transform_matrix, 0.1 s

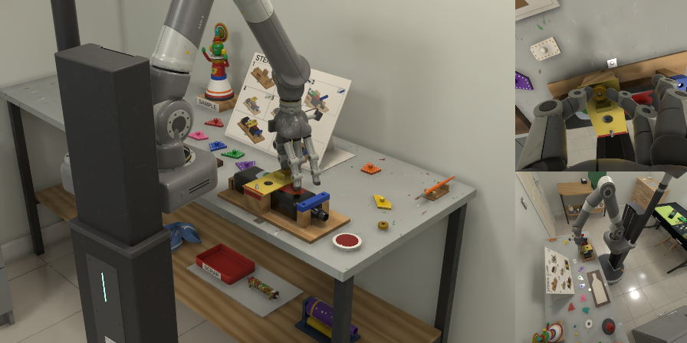R 431 -100 97, 0 0 -100, -40 -92 0, 19, tips 0 -25 175, 30 95 176, 0 17 177, -30 95 176. Base. Camera -968 -1132 950, 69 57 -45, 63 -78 -1
matrix: 0.915 -0.403 0.000 0.431 -0.403 -0.915 0.001 -0.100 0.000 -0.001 -1.000 0.097; gripper: 0.019; thumb: 0.000 -0.025 0.175; index: 0.030 0.095 0.176; middle: 0.000 0.017 0.177; ring: -0.030 0.095 0.176
base: 0.000 0.000 0.000

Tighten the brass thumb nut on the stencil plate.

matrix: 0.913 -0.408 0.000 0.431 -0.408 -0.913 0.002 -0.100 -0.001 -0.002 -1.000 0.098; gripper: 0.004; thumb: 0.000 -0.001 0.165; index: 0.030 0.094 0.176; middle: 0.000 -0.018 0.157
